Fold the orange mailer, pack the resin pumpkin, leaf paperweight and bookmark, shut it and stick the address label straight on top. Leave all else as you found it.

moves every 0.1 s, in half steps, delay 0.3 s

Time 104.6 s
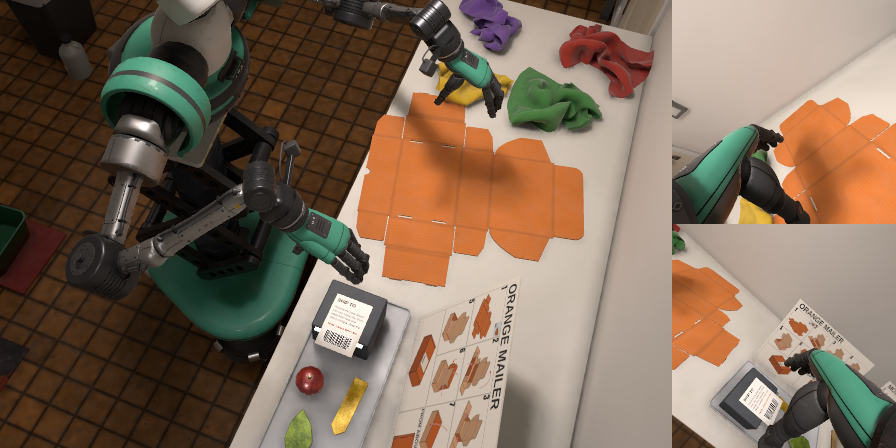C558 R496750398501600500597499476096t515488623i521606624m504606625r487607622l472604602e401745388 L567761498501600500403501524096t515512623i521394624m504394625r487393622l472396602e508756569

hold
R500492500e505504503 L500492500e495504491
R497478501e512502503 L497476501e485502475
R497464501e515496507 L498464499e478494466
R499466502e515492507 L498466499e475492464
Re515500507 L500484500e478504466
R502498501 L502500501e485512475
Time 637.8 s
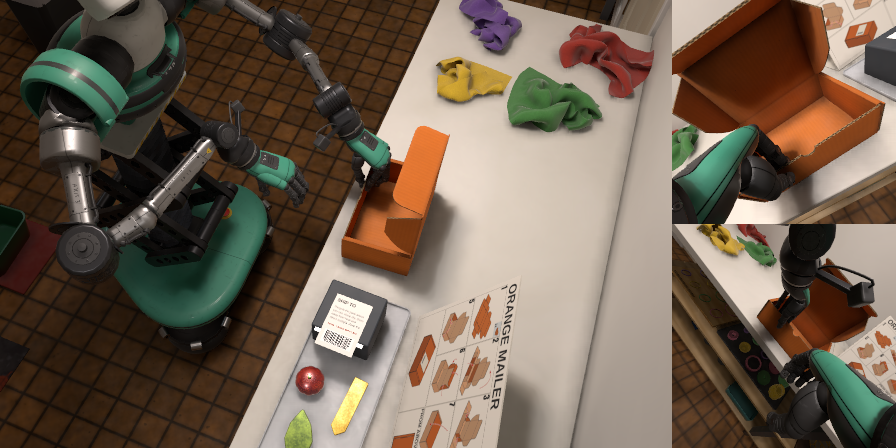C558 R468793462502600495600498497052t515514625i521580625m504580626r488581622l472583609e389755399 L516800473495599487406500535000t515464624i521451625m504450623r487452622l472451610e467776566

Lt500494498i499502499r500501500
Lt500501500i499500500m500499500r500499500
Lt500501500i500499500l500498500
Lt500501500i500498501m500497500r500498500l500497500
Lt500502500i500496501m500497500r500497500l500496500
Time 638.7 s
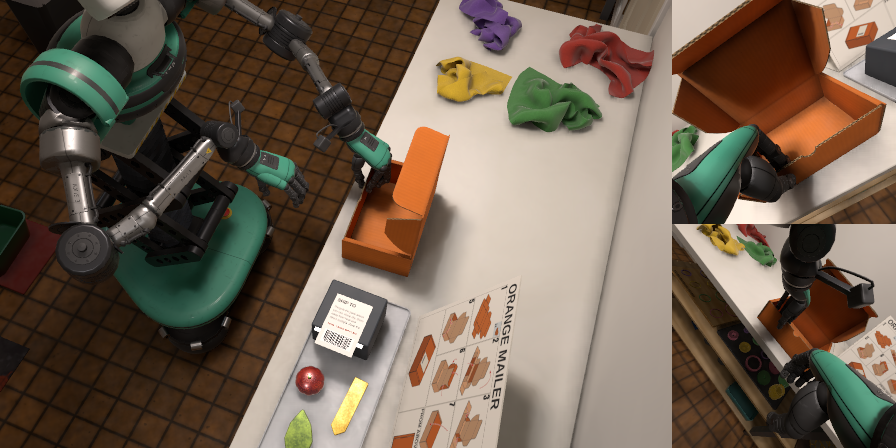C558 R468793462502600495600498497052t515514625i521580625m504580626r488581622l472583609e388755399 L517800473495599487406500535003t515467625i521450626m504447623r487449622l472448610e466776566

Lt500507500m500489501
Lt500502501m500493501r500491500l500492499
hold
Lt500499500
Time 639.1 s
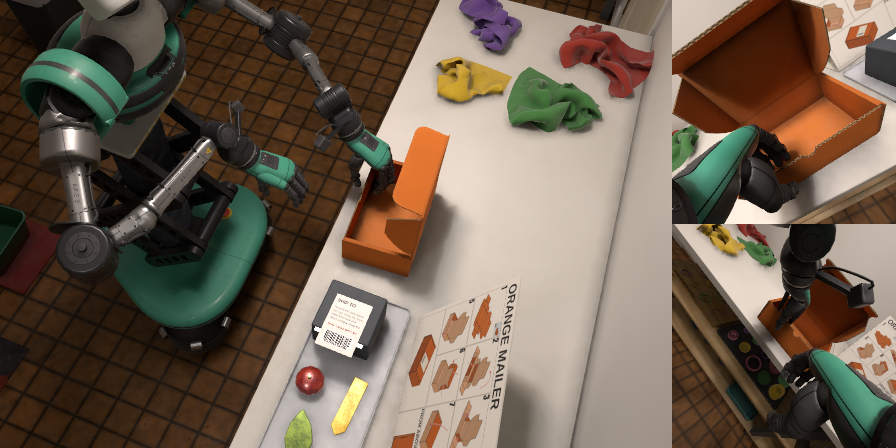C558 R468793462502600495600498497052t515514625i521580625m504580626r488581622l472583609e388755399 L517800473495599487406500535033t515480624i521429626m504432625r487433622l472430610e466776566

Ll500499500
hold
hold
hold
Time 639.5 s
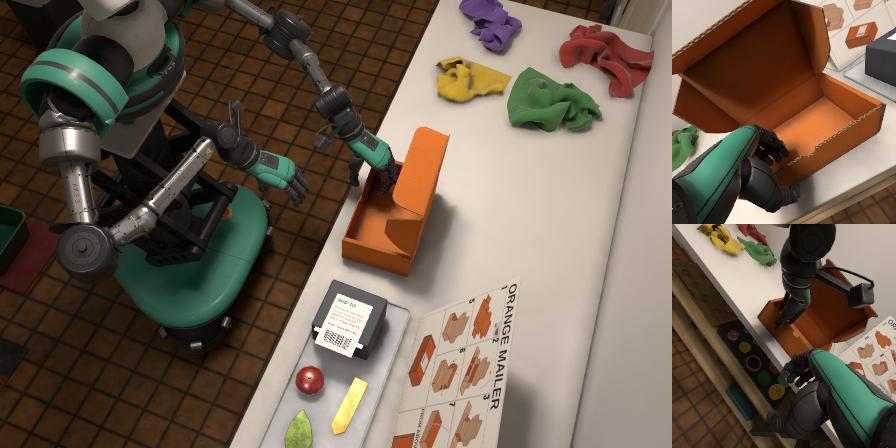C558 R468793462502600495600498497052t515514625i521580625m504580626r488581622l472583609e388755399 L517800473495599487406500535041t515481624i521425625m504425626r487424622l472422609e466776566

L498494499501500498500e505492503
L495458502499500493500
L490416507494498489500
L488408530491498491500
L487428556490498498500
L489452585490498507500
L488466602490498513500
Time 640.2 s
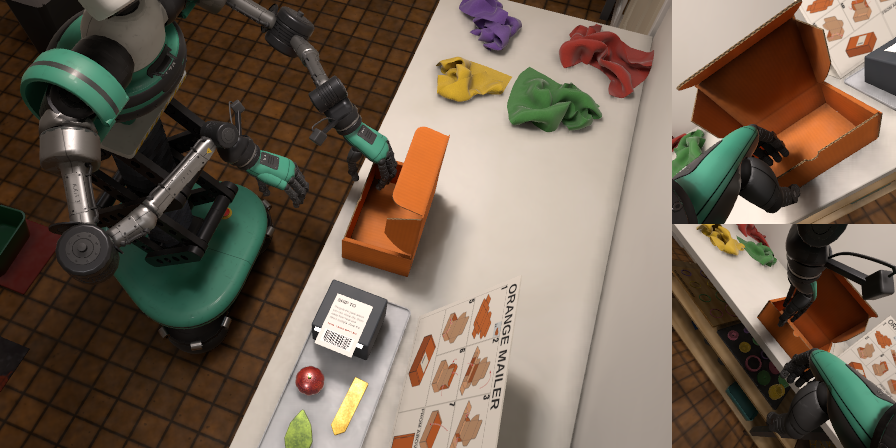C558 R468793462502600495600498497052t515514625i521580625m504580626r488581622l472583609e388755399 L516792473500599485406505534041t515481624i521425625m504425626r487424622l472422609e468773567

L483470611489498515500e482504600
L477468611489500515500
L472462608489500515500
L467460604489500515500
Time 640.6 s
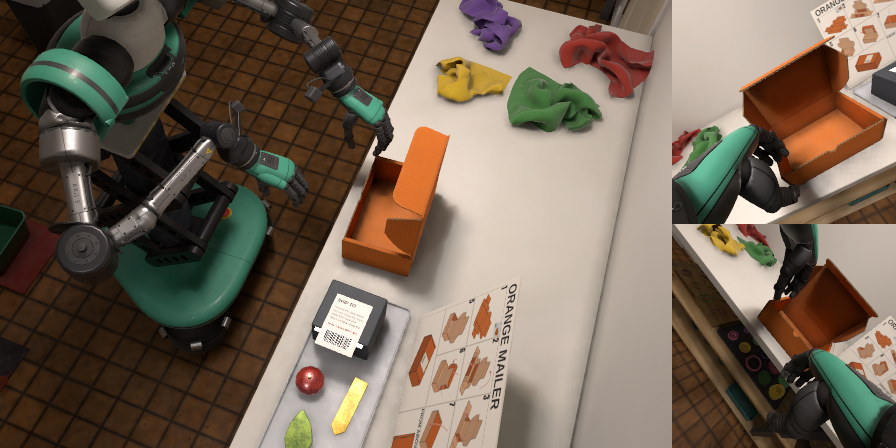C558 R468793462502600495600498497052t515514625i521580625m504580626r488581622l472583609e388755399 L513780488498597478405506532041t515481624i521425625m504425626r487424622l472422609e467774580

L463460602491498514500
L460460600494498513500
L454458598494498513500
L453458597495500511500
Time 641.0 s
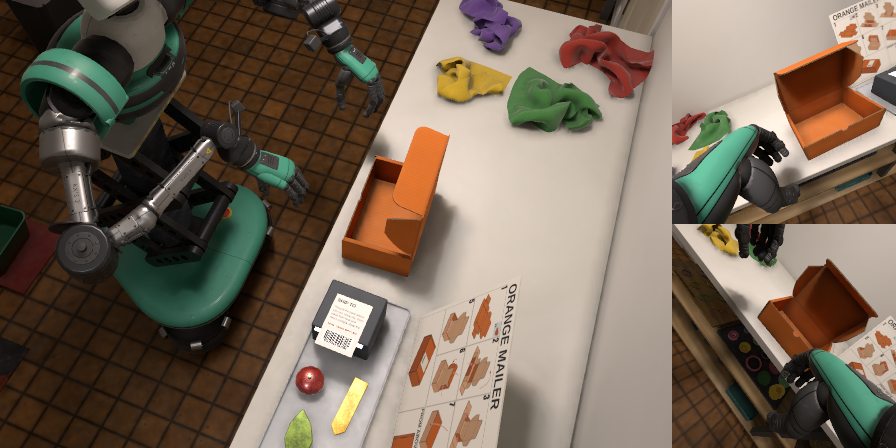C558 R468793462502600495600498497052t515514625i521580625m504580626r488581622l472583609e388755399 L507773510490595469405500531041t515481624i521425625m504425626r487424622l472422609e462774600

L452462599498500510500
L453468602501498507500
L458482604505498504500e431502549
L468496606507498503500e433526526
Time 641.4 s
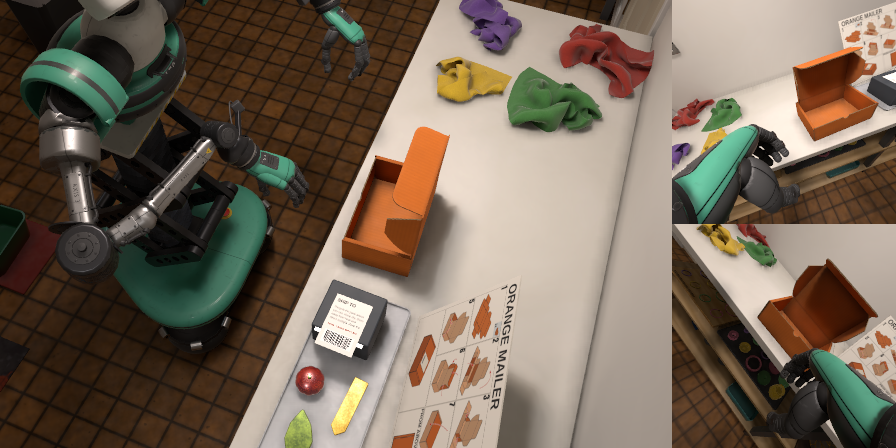C558 R468793462502600495600498497052t515514625i521580625m504580626r488581622l472583609e388755399 L498764530484592465405495530041t515481624i521425625m504425626r487424622l472422609e453770616

L482514609511498501500e432542508
L496530608514500498500e430536509
L509544604515500496500e425522514
L520552600515500496500
